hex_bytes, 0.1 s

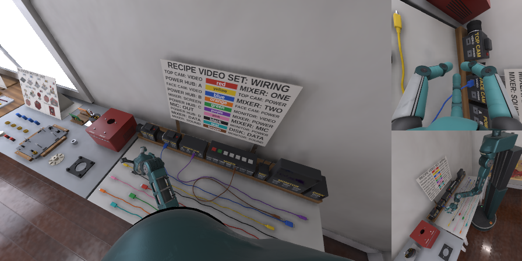R -272 694 421, -22 53 82, 76 -44 49, 20, tips 0 -18 152, 16 9 152, -16 9 152. Base. Head -18 50. Camera 794, 0 76 65, 100 0 0

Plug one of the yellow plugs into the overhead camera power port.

81579080689586C784DD2800800800800800800800800800800800800800800
